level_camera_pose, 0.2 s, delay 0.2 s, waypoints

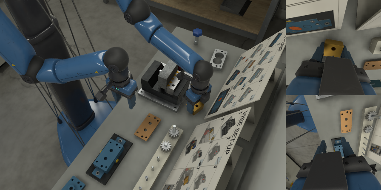R -111 802 536, 0 100 0, 86 0 -51, 52. L 167 946 598, 0 100 0, -78 0 -62, 56. Base. Camera 973, -5 82 57, 100 6 0
R472701384500600500586500449052 L542736400500600500422500438056 B500500500

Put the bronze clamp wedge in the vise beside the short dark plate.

R472700384 L542731400500600500422500438046 B501501500
